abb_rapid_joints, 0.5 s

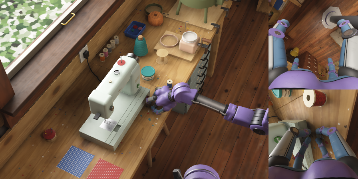R joints 16 16 79 24 -67 -102, 737 -432 29, 62 -17 -77, -34 82 -46, 30, tips 0 -24 179, 26 0 179, 0 26 179, -25 0 179. L joints 24 139 127 -69 103 -99, 329 363 553, 0 0 -100, 0 -100 0, 195, tips 0 110 179, 110 0 179, 0 -110 179, -110 0 179. Camera 302 776 1629, 27 -60 -76, -92 -38 -3
T_ROB_R: MoveAbsJ [16.4,15.6,79.5,24.1,-67.1,-102.4], vmax, fine, tool0;
T_ROB_R: g_MoveTo 30.2;
T_ROB_R: Set_thumb [0.0,-23.8,178.9];
T_ROB_R: Set_index [25.6,-0.4,179.3];
T_ROB_R: Set_middle [-0.4,26.0,179.3];
T_ROB_R: Set_ring [-24.5,0.0,179.3];
T_ROB_L: MoveAbsJ [24.2,139.2,126.8,-68.8,102.7,-98.9], vmax, fine, tool0;
T_ROB_L: g_MoveTo 195.4;
T_ROB_L: Set_thumb [0.0,109.8,178.8];
T_ROB_L: Set_index [109.9,0.0,178.8];
T_ROB_L: Set_middle [0.0,-109.9,178.8];
T_ROB_L: Set_ring [-109.9,0.0,178.8];

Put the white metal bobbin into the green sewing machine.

T_ROB_R: MoveAbsJ [16.5,16.0,81.0,24.9,-68.9,-101.7], vmax, fine, tool0;
T_ROB_R: g_MoveTo 21.2;
T_ROB_R: Set_thumb [0.0,-13.9,179.0];
T_ROB_R: Set_index [25.0,-0.1,179.3];
T_ROB_R: Set_middle [-0.2,25.5,179.1];
T_ROB_R: Set_ring [-13.3,0.0,178.9];
